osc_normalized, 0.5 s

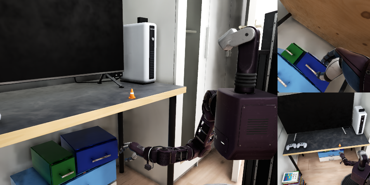R 479 -229 431, 70 -34 -63, 53 -35 77, 30, tips 13 18 104, 18 61 106, 3 61 105, -10 61 102, -23 63 92. Camera 431 667 933, -3 -98 -21, -100 3 0

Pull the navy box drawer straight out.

[0.139, -0.186, -0.056, -0.053, 0.049, -0.157, 0.25, 0.000, 0.000, 0.000, 0.000, 0.000, 0.000, 0.000, 0.000, 0.000, 0.000, 0.000, 0.000, 0.000, 0.000, 0.000]
